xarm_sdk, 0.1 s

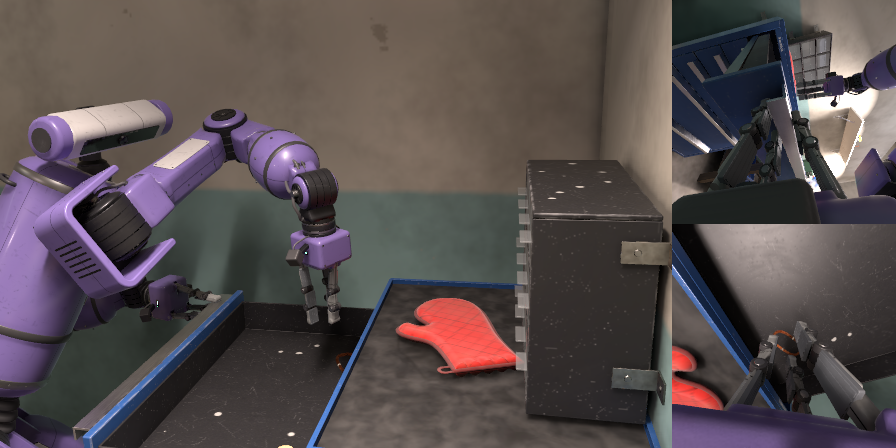R 454 -338 154, 7 2 -100, -18 98 1, 20. L 341 8 79, 49 -87 1, -1 1 100, 23. Camera -146 -1411 666, 49 83 -26, 86 -51 -4
right.set_servo_cartesian([454.2, -337.8, 154.4, 179.5, 4.3, -169.6])
right.set_gripper_position(130)
left.set_servo_cartesian([340.7, 8.1, 79.1, 89.4, -0.5, 29.5])
left.set_gripper_position(154)

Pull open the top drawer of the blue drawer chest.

right.set_servo_cartesian([468.1, -324.2, 135.4, 182.0, 3.0, -143.9])
left.set_servo_cartesian([340.9, 11.0, 80.1, 90.0, 0.0, 29.6])
left.set_gripper_position(2)
